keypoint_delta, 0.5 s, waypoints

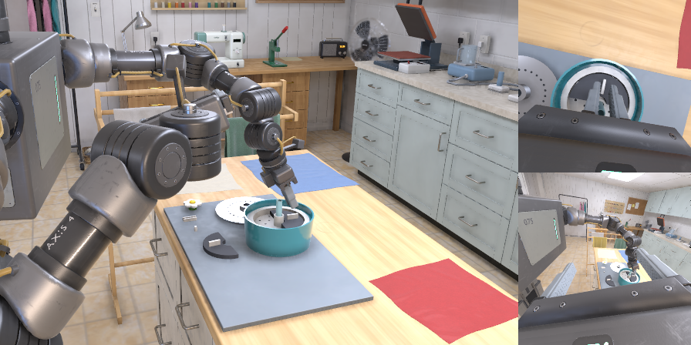R -114 213 808, -19 7 98, 91 -35 20, 110. L 99 586 1314, 39 91 14, 34 0 -94, 17. Base. Camera 713, 1 36 93, 100 -2 0

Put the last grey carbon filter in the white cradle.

R500500499 L421470469507500478489500526 B500500500
